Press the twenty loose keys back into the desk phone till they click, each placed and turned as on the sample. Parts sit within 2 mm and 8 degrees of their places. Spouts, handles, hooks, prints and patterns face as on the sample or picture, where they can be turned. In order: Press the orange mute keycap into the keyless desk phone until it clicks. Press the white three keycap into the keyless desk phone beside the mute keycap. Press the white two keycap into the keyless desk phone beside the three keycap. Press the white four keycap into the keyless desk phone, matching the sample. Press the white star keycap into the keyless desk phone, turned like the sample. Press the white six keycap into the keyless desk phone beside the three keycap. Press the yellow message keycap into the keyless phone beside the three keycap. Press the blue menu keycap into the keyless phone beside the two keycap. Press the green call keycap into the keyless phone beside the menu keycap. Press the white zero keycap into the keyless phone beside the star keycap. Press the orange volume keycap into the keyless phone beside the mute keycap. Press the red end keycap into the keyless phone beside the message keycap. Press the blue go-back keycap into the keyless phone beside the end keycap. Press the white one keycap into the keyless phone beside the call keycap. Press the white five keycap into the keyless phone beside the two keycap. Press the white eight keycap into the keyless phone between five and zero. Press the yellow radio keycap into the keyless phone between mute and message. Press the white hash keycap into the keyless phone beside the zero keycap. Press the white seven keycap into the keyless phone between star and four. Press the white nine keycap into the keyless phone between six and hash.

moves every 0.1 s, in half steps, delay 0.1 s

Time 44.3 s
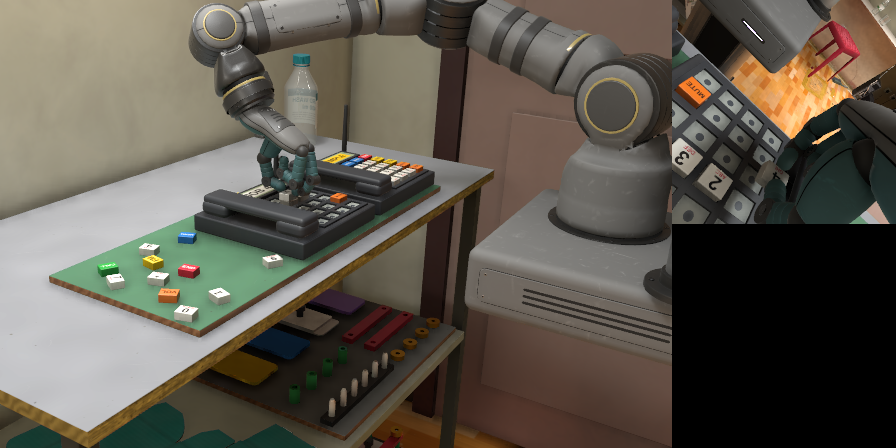C521 R488583485500600500583500444005t514526590i516549592m506538552e538526520

hold
hold
hold
hold
R500500500500510500500t502509496i501492495m500500501
R500502500500518500500t502515493i502486491e507504513
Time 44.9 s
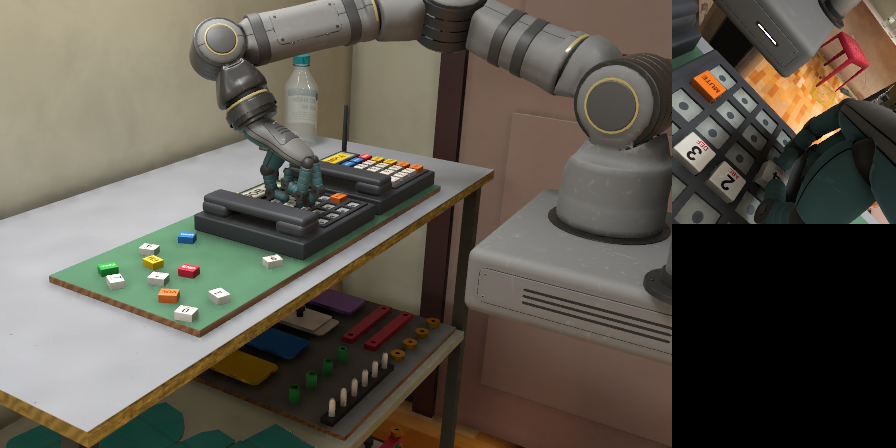C521 R489585485501600500585500447005t514526590i516549592m506538552e538527520

R500506500t503520489i504482487
R500510500500510502500
R500514500t503520488i503481487
R500518500
R500522500
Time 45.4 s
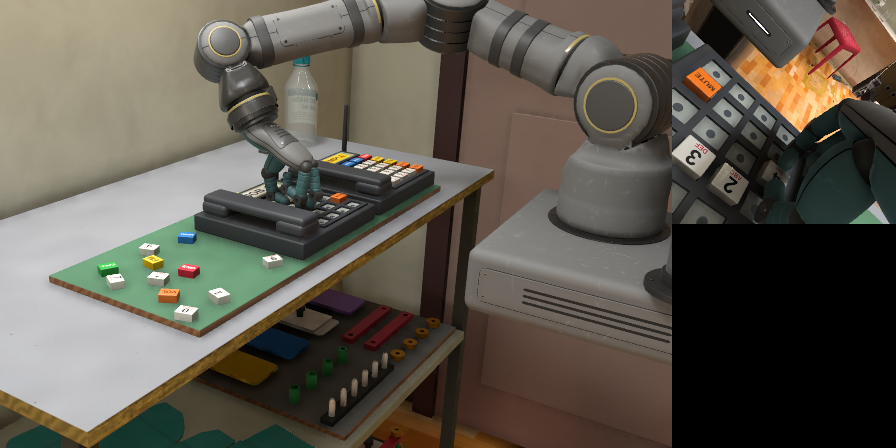C521 R489587485500600500581500441005t514526591i515550592m506538553e539528522

R502526502
R502526502
R502524502500500498500
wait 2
R502516502t502515493i503484491
R502506502t501505498i501494498
R500484500t500499500i501500500
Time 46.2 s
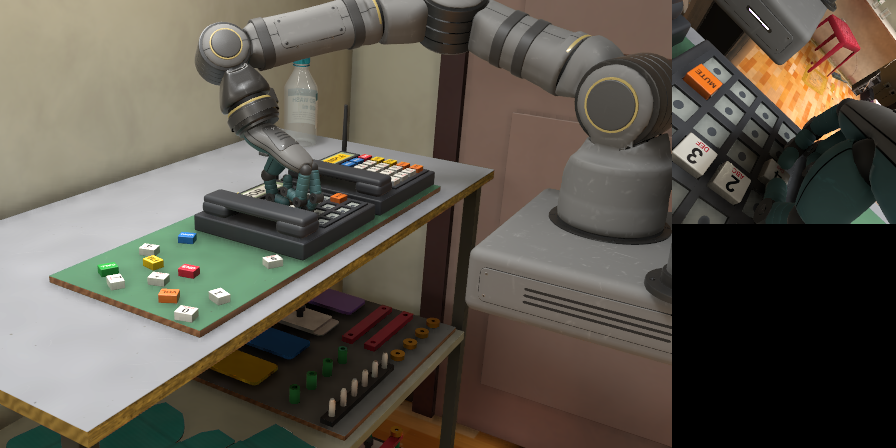C521 R489587485500600500580500440005t514526589i516550591m506538553e539528522

R496460498500504500500t500498500i500501500
R483448483500516500500t500497501i500502500
R467450461500532500500t500498500i499505500m500499502
R443468433500556500500t500500501m500499504
R421484409500574500500i499503500m500500505
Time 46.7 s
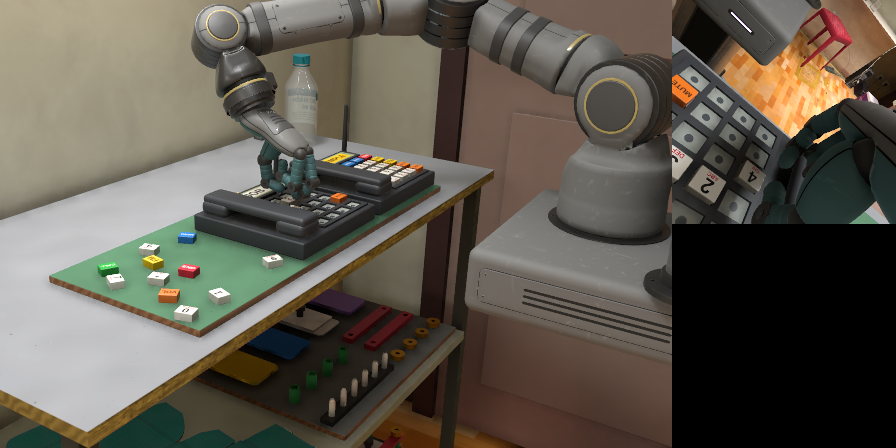C521 R487581482500600500576500435008t514524590i516552592m506538554e539526520

R408494396500588500500t500500501m500500505
R401498387498594500500m500500505
R399498385498596502500e474508450
R401498385498596502500e476504448
R408504396498588502500m500500501
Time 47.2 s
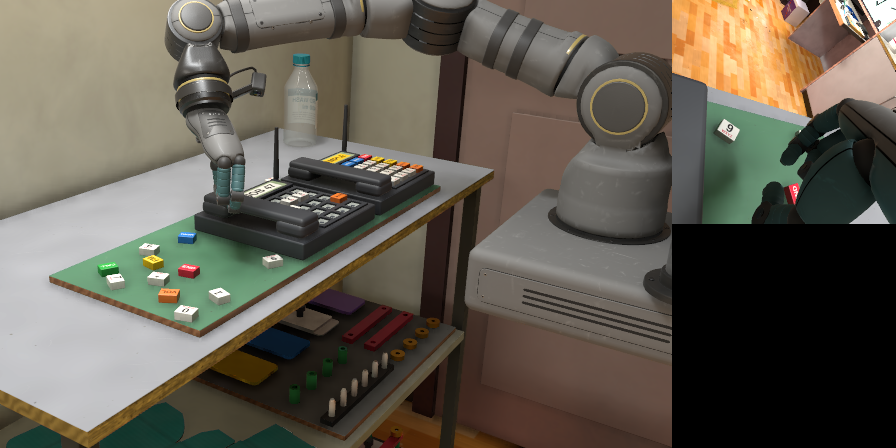C521 R469579462501600501528500404009t514524591i515555592m506537561e533527510

R421514411498576502500
R445532437500552502500
R467548463500532502500
R485560483
R495562494
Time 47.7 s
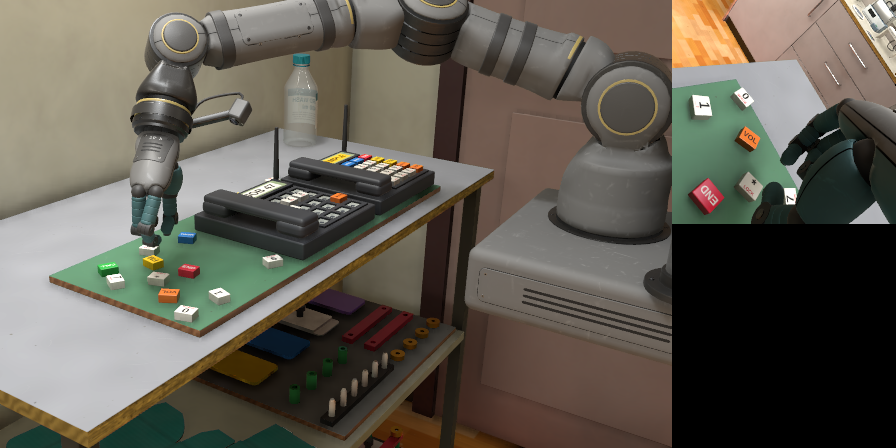C521 R455583445501600500481501402010t514524591i515555592m506537562e529529501

R500550500
R500532500
R502516502
hold
hold
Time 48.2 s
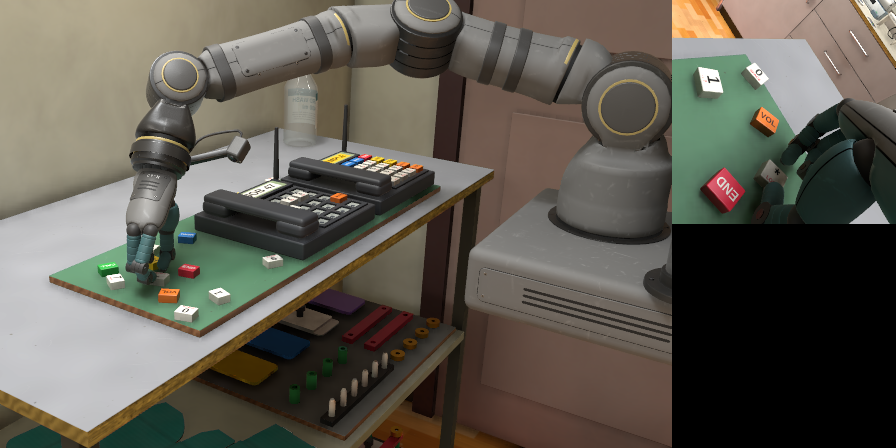C521 R454593444500600500478500402010t514524591i515555592m506537562e528532501

hold
hold
Rt500505500i500495500
hold
Ri500495500
Rt500498500
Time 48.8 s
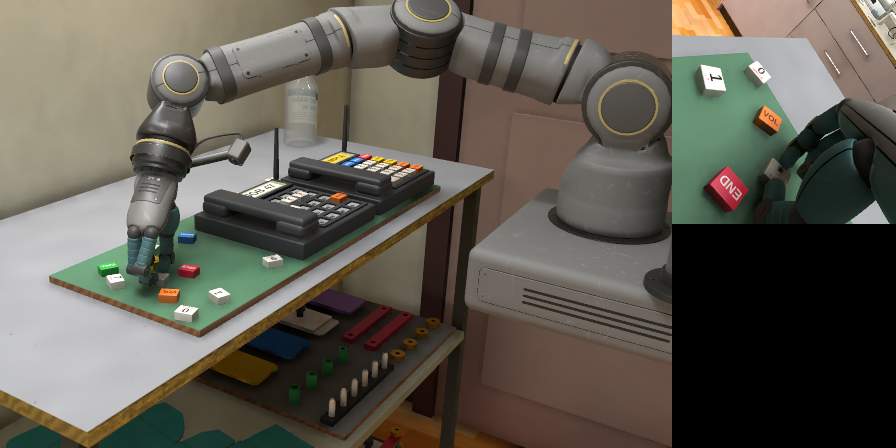C521 R454593444500600500479500402005t514527591i515551592m506537562e528532501

Rt500499499i500498499
Rt501502498i501496498m500500498
R500494502i501497498m500500497
R502486502t501504499i501496499
R507468507500510502500m500500497
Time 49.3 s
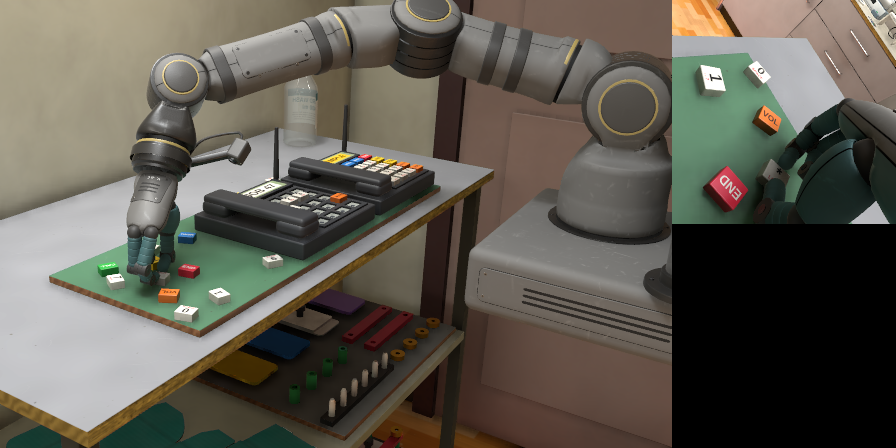C521 R454593444500600500479500402005t515526590i515550591m506537560e528532501

R519448516500524502500t500505498i500496498
R536432531500544500500t500506497i500494497m500500497
R555426545500566500500t501507497i501494497
R570440556500582500500m500500497
R579462561500592500500
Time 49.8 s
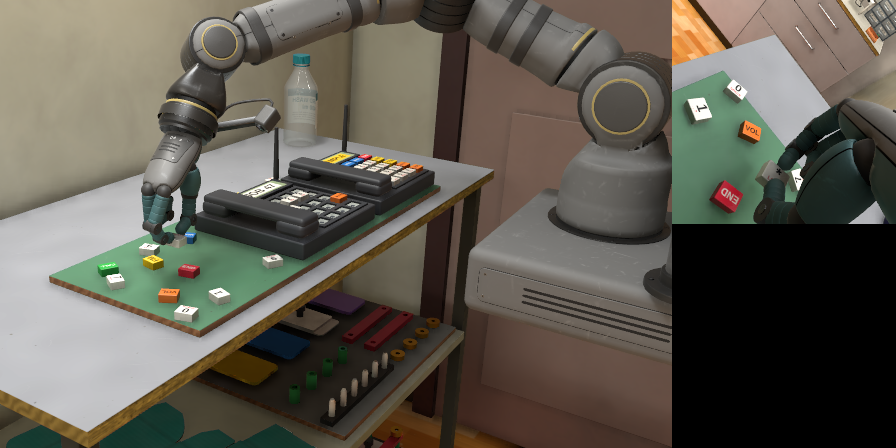C521 R460581449499600500454500411005t515526590i515550592m506537556e535519508

R583484563498594498500
R583498565498596498500m500501498
R581502567500596498500
R581502567500598498500
R577496565500596500500
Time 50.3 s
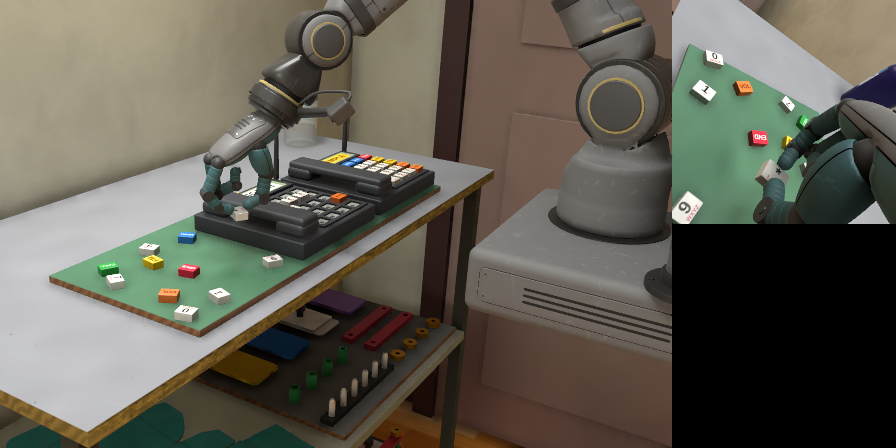C521 R476579462501600501409501458005t515526591i515550592m506538553e558492501

R575492562500594502500
R573488560498592502500
R571490560498592502500
R567496560500588502500
R556504551504576502500
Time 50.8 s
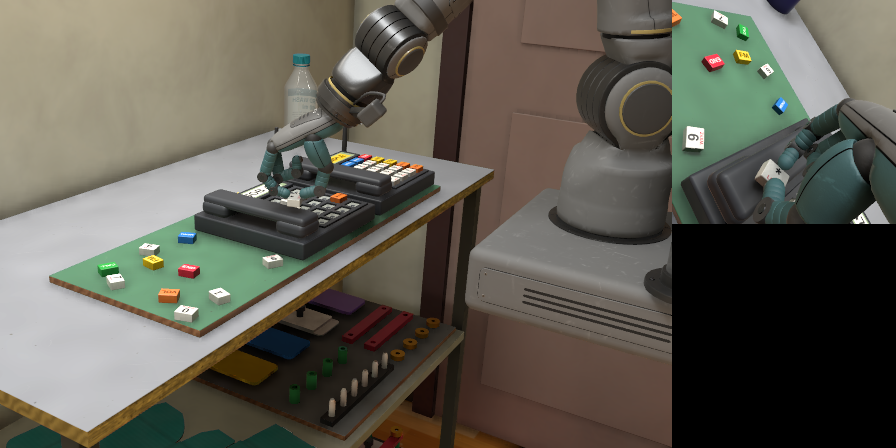C521 R491578474501600498402501522005t515526591i515550592m506538553e576483484

R543516540504558500500
R526530524504536500500
R513538513
R506534504
R502524502500502500500
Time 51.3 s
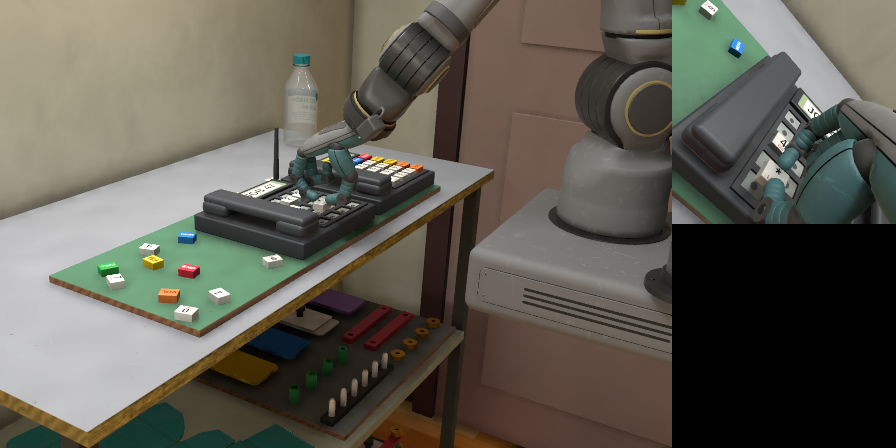C521 R498583480500600500414500552005t515526591i515550592m506538553e579483483

hold
R500506502
hold
hold
hold
hold
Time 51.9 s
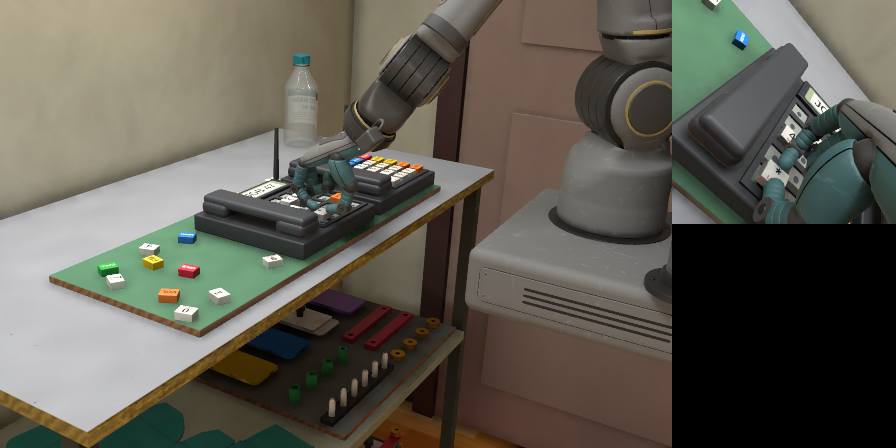C521 R498585480500600500415500552005t515526591i515550592m506538553e576483483

R498502502t501512495i502489494m500499501
R498506500t502518490i503483489
R498510500t502520488i503482487
R500514500t502521488i503481487
R500520500m500501499
R500524500
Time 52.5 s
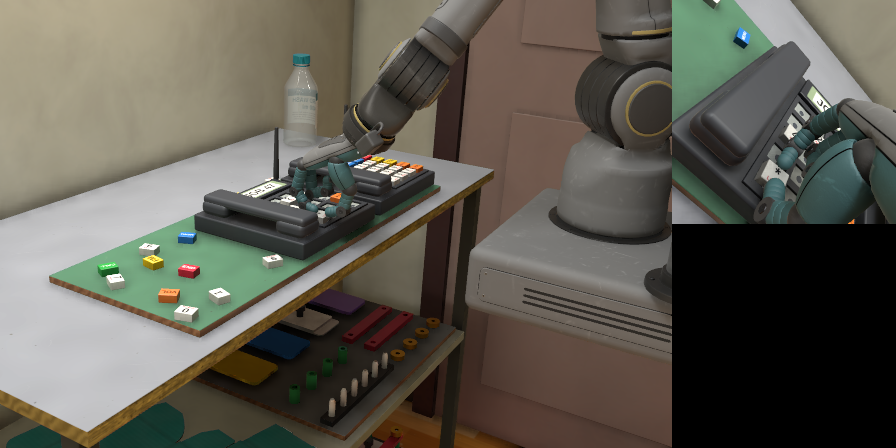C521 R498587480500600500415500552004t515527591i516549592m506537554e575483483

R500528502
hold
hold
hold
hold
R500514500t502516493i503485492
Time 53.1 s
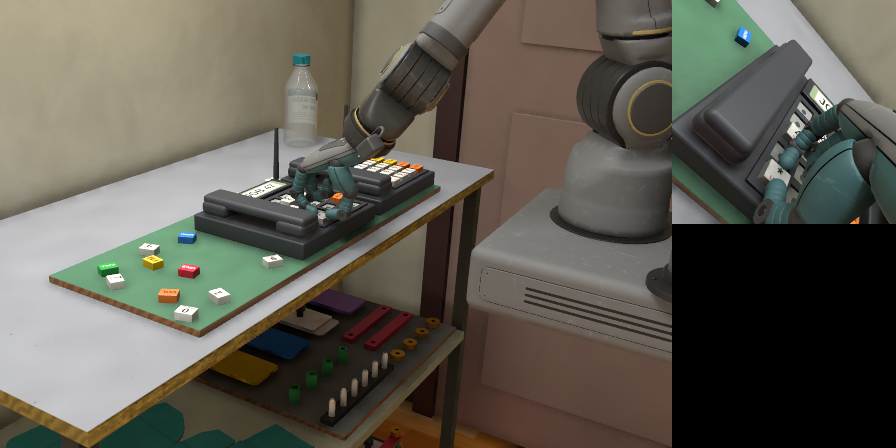C521 R498587480499600500415499552005t514526589i515550591m506538553e574484482

R500504500t501506498i501494498
R498484502t500499500i500500501
R494462500t500498500i500501500
R474452494500496500500t500497501i500502500
R451456486500492500500t499495501i499507500m500499502
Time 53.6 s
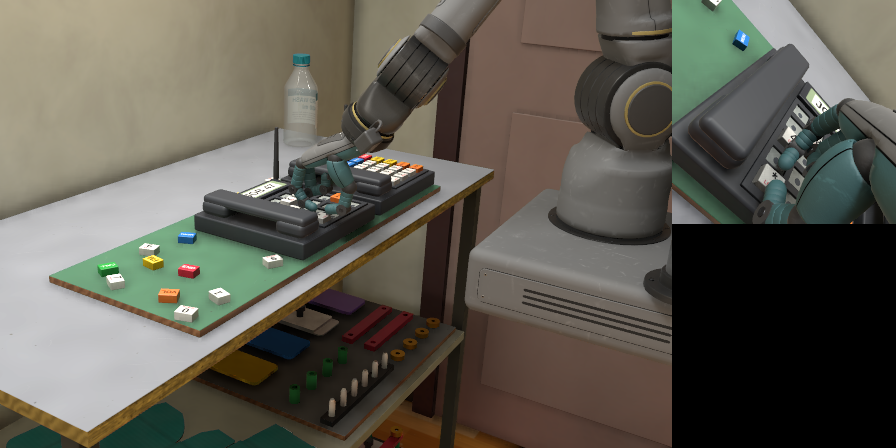C521 R498585480500600500415500552007t514525589i515550591m506538553e576483483

R416474475500486500500t500497501m500499505
R386488467500480500500t500499500i499505500
R367496461500476500500m500500505
R359500460500476500500m499500505
R355500460500476500500
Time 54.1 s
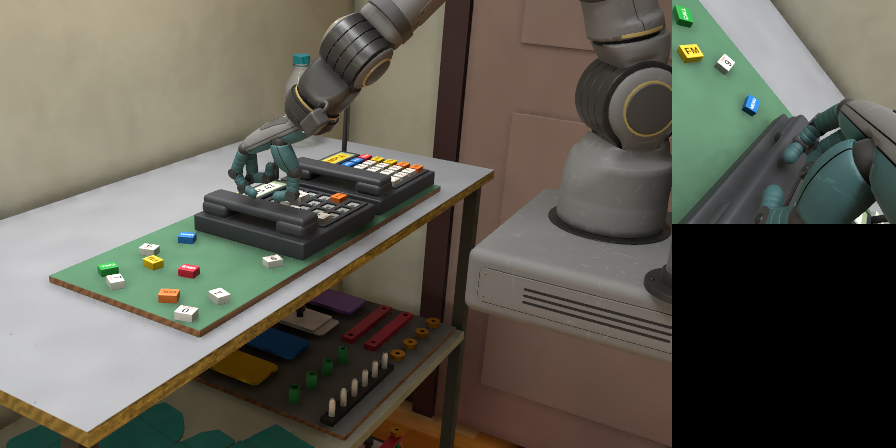C521 R478580474501600500409500542013t514522590i514557592m506537558e567486482

R355500460500476502500
R369504463498476502500m500500501
R388510469498480502500m500500501
R422526477498486502500
R453542488
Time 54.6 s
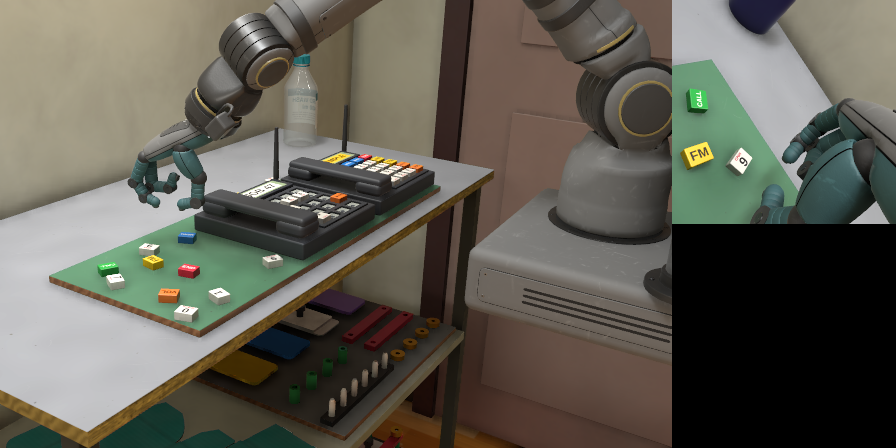C521 R452581466501600500404501527012t514522590i514557592m505537562e547498482

R478556496500496502500
R492560499
R498548500
R500532502
hold
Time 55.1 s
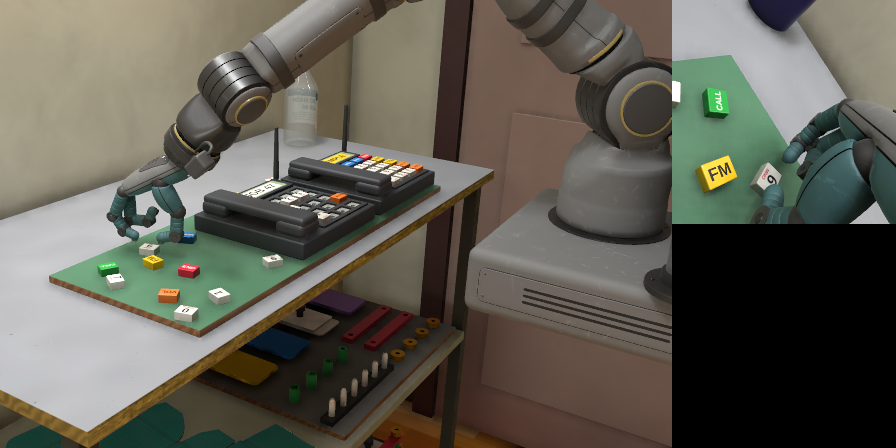C521 R448592465501600500403501525012t514522590i514557592m505537562e540505480

hold
hold
hold
Rt500502501i500497500
Rt501504501i501495500
Rt501504500
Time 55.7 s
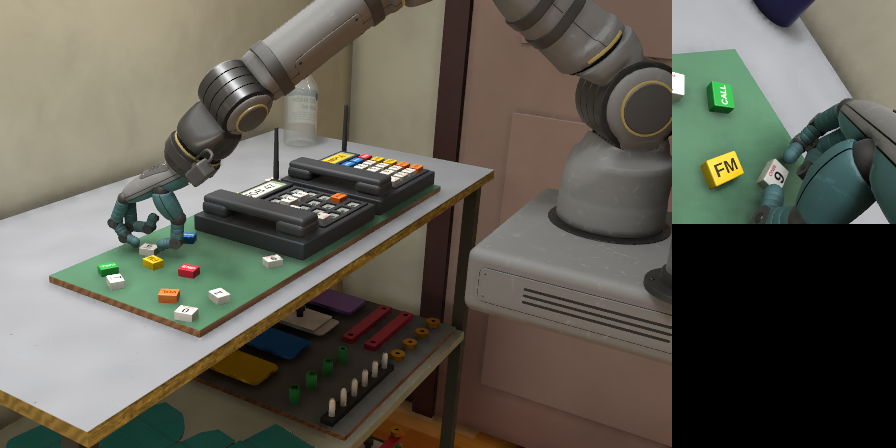C521 R448593465500600500403500525011t514523590i514556592m505537562e539506480

Ri501495500
Rt500498500i500499500
Rt500500499i500497498
Rt500502499i500497498m500500498
R502492502m500500497
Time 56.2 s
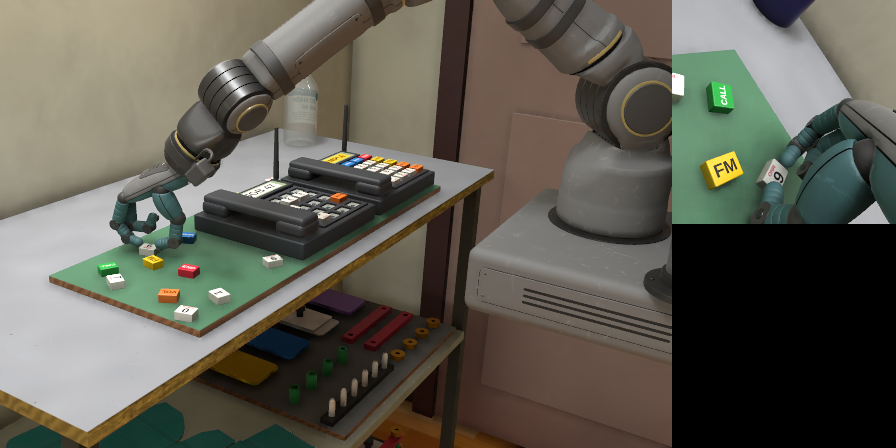C521 R448593465500600500403500525008t515524590i515552591m505537562e539506480

R506480504500496500500t500504499i500497499
R521458514500484500500t501505498i501496499m500500497
R542438530500468500500i501495499
R570428548500446500500t500506498i501494498m500500497
R593428564498430500500t500507497i501493497
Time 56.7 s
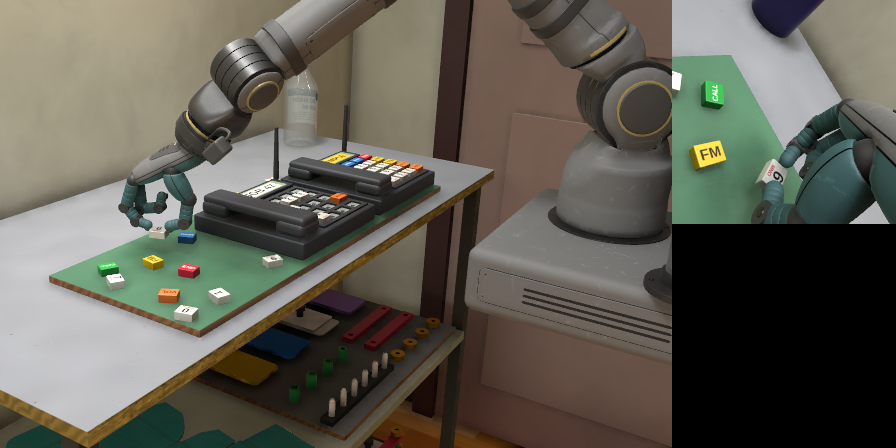C521 R452586467500600500401500515008t515524590i515552592m505537558e542502483

R605446571500420500500m500500497e596450624
R608464573500416500500e594474630
R610480573500412500500e591498636
R614488578498410502500m500501498
R616496580498408502500
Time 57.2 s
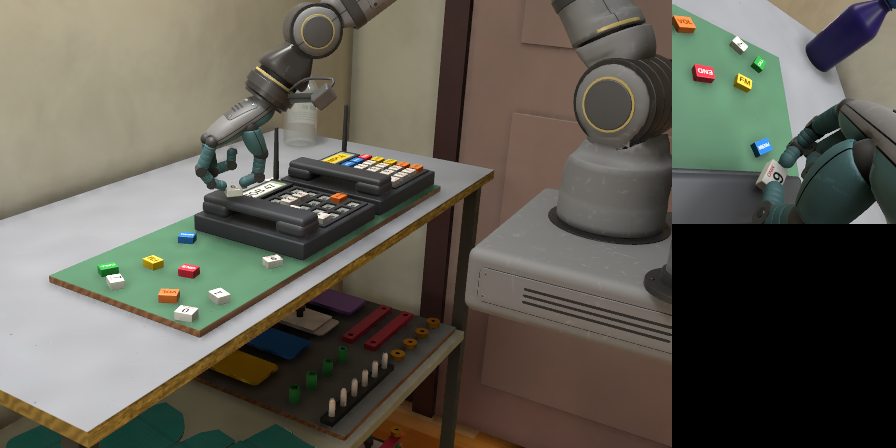C521 R473579481502600501408502461008t514524591i515552592m505537555e560493507

R616502578496408504500
R601516569496420502500
R578532553496438502500
R549538534498460500500
R527532518500478500500
